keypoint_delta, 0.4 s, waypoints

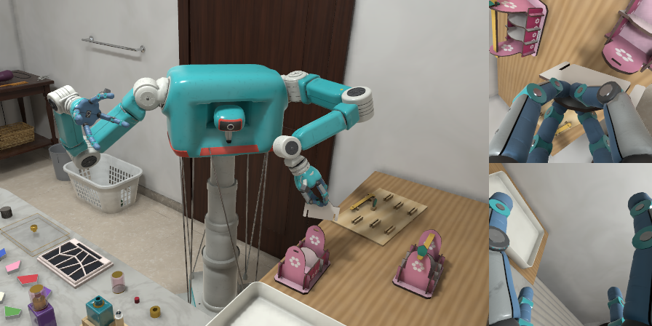R -364 371 1037, 75 7 -65, -60 -35 -72, 126, tips 0 -73 123, 72 0 123, 0 72 123, -72 0 123. L 270 627 1093, 58 81 -9, -67 42 -62, 2, tips 0 7 121, 8 0 123, 0 -8 123, -8 0 122. Base. Camera 853, 2 42 91, 100 -4 0

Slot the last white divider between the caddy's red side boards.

R500500500 L458510463492496469491500457t500473476i460500457m500541456r538500458 B501500500
